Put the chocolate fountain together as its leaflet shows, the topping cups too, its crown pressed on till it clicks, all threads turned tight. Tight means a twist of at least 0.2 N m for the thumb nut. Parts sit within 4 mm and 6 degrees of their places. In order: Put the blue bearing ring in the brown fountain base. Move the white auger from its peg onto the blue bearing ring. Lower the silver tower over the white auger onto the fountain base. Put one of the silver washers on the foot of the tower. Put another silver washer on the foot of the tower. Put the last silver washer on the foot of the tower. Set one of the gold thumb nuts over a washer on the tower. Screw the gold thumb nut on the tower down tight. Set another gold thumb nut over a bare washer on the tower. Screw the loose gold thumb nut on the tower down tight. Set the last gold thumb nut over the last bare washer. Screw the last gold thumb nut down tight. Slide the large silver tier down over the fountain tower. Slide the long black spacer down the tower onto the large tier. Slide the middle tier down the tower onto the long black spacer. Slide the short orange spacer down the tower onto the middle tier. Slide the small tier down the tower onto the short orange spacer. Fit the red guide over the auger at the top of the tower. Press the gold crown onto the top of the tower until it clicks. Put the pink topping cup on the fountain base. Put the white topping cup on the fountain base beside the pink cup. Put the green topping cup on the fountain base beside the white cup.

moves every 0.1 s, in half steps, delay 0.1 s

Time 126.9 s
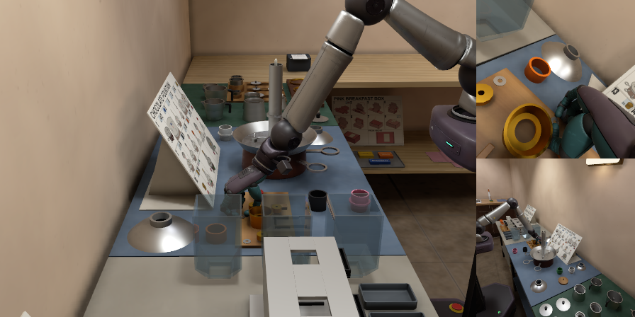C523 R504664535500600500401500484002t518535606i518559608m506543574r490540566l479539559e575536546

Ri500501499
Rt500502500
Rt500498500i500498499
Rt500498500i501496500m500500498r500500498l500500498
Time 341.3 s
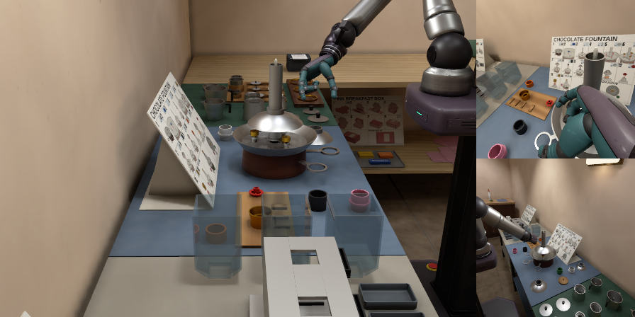C523 R559607597512571430401500484050t515503625i515591625m506543574r490540566l479539559e639516674

R493564366500488500500
R490570370500490500500
R488574371500492500500
R485578375502494500500
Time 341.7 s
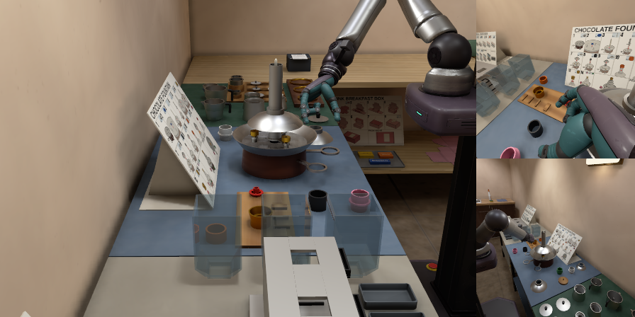C523 R558616579516570431402501478050t515503625i515591625m506543574r490540566l479539559e623528680

R482584379502496502500
R483590385502496502500e371678482
R483594393
R487592416
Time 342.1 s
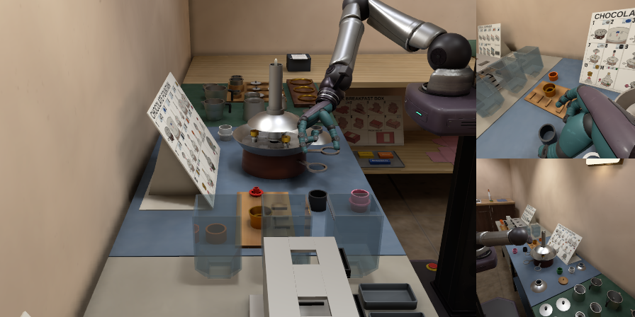C523 R555631558518571432403500474050t515503625i515591625m506543574r490540566l479539559e595560679

R491588439
R494576466
R499562486
R501542496
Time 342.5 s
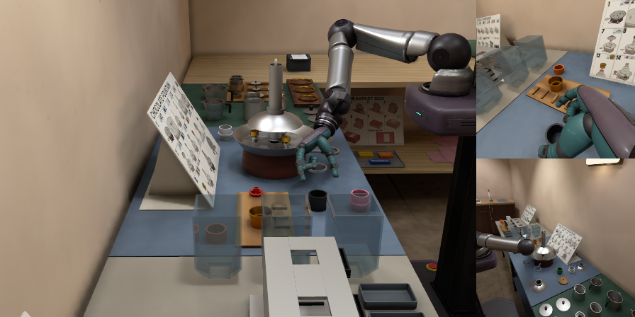C523 R553643550518571432403500474050t515503625i515591625m506543574r490540566l479539559e589576675

hold
hold
hold
hold
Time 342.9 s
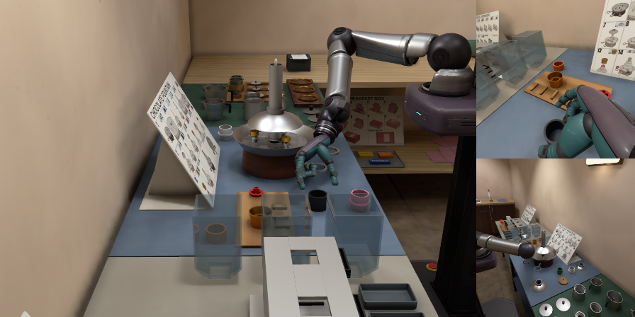C523 R553647550518571432403500475050t515503625i515591625m506543574r490540566l479539559e588582675

hold
hold
hold
R502498502
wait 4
R502510500t500504500i500495500
R502522500
R502538500t500504500i500495500
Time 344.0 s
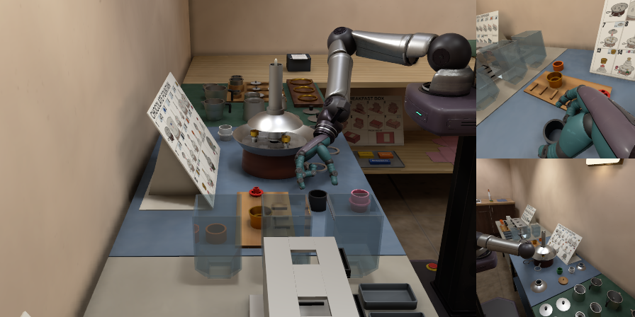C523 R553648550518571432403500475049t515503625i515590625m506543574r490540566l479539559e588582675

R502546500t500504500i500495500e507552503
R502544500t500504500i500495500e508552501
R502536500t500504500i500495500
Rt500503500i500495500
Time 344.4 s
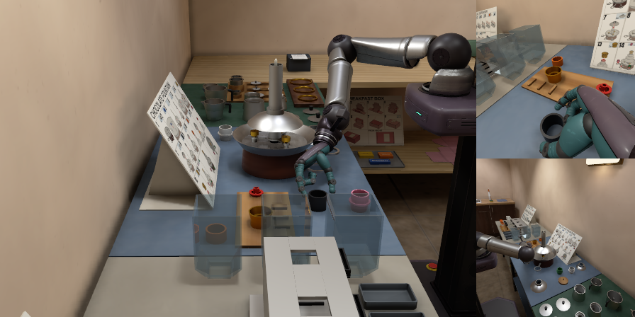C523 R553655550518571432403500474039t515509625i515582625m506543574r490540566l479539559e589591675

Rt500503500i500495500
Rt500504500i500495500
R502500500i500495500
Rt500504500i500495500
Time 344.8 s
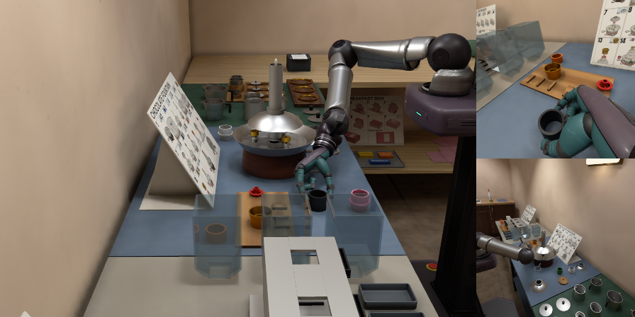C523 R553657550518571432403500475032t515513624i515576625m506543574r490540566l479539559e590592675

Rt500504500i500495500
hold
Rt501511499i501489498m500500498r500500498l500500498
Rt501518497i502482496m500500497r500500497
Rt502520496i503480495m500500497l501500497
Rt502522496i503479495m500500497r500500497
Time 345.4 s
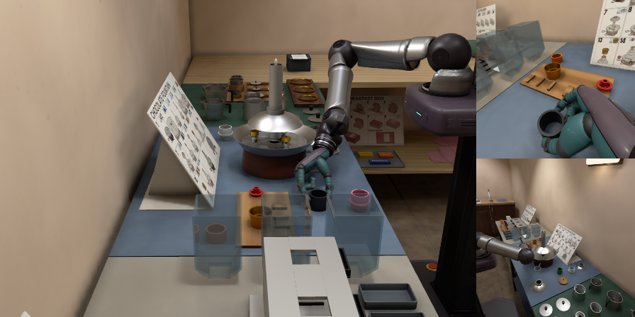C523 R553657550518571432403500475028t515516624i515573625m506543572r490540564l479539558e590592675

Ri502478494m500500497r500500497l501501497
Rm500500497
Rm500500497r500500497l500500498
R502490500498498500500m500500497l500500498
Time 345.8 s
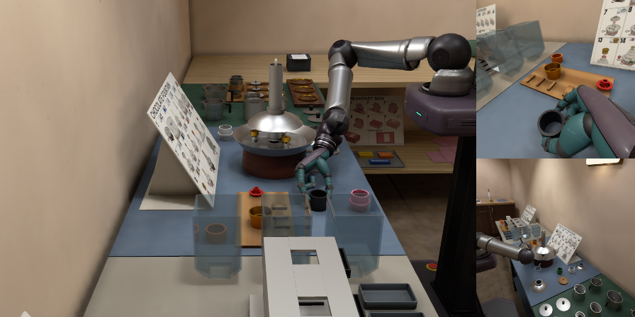C523 R553657550518571432403500475027t515516624i514572625m506543568r490540561l479540555e590592675

R502474500t501522496m500500497r500501497l500500498
R504450501498500500500
R504426499500504500500m500501498r499501498l500501499
R509402506500512500500e506432511
